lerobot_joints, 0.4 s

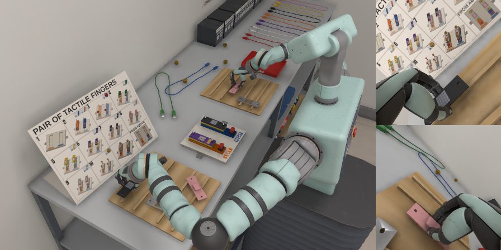R joints 33 89 -35 128 65 -70 86, 460 -339 893, 3 -1 -100, 99 -10 3, 15, tips 12 26 104, 17 52 105, 3 54 105. L joints 35 78 -27 104 78 -66 53, 539 389 896, 2 0 -100, -100 2 -2, 29, tips 13 -19 104, 17 -60 105, 3 -61 105. Torso joints 216. Base. Camera 15 927 1847, 36 -64 -68, -87 -50 1
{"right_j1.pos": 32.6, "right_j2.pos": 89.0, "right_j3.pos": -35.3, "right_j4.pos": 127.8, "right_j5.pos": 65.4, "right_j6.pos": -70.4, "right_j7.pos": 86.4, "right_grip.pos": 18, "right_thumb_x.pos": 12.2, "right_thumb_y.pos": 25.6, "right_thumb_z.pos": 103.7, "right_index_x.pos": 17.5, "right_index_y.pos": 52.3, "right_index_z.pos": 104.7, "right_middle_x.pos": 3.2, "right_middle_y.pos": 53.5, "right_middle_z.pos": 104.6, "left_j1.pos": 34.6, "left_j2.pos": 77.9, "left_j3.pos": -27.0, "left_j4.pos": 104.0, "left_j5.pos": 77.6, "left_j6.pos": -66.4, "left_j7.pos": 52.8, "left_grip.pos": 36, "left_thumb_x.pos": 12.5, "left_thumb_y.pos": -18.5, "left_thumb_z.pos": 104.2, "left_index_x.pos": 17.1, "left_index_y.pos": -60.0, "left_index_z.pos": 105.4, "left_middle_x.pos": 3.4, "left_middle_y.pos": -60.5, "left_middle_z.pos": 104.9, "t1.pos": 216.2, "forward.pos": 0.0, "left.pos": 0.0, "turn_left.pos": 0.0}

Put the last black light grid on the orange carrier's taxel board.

{"right_j1.pos": 33.8, "right_j2.pos": 90.4, "right_j3.pos": -34.5, "right_j4.pos": 128.3, "right_j5.pos": 68.2, "right_j6.pos": -71.0, "right_j7.pos": 86.1, "right_grip.pos": 0, "right_thumb_x.pos": 13.7, "right_thumb_y.pos": 38.0, "right_thumb_z.pos": 99.9, "right_index_x.pos": 16.9, "right_index_y.pos": 43.5, "right_index_z.pos": 102.0, "right_middle_x.pos": 3.3, "right_middle_y.pos": 50.4, "right_middle_z.pos": 103.6, "left_j1.pos": 35.6, "left_j2.pos": 79.1, "left_j3.pos": -26.7, "left_j4.pos": 104.5, "left_j5.pos": 79.7, "left_j6.pos": -67.6, "left_j7.pos": 53.0, "left_grip.pos": 18, "left_thumb_x.pos": 13.7, "left_thumb_y.pos": -32.7, "left_thumb_z.pos": 101.1, "left_index_x.pos": 16.8, "left_index_y.pos": -49.8, "left_index_z.pos": 103.3, "left_middle_x.pos": 3.5, "left_middle_y.pos": -55.5, "left_middle_z.pos": 103.6, "t1.pos": 216.2, "forward.pos": 0.0, "left.pos": 0.0, "turn_left.pos": 0.0}
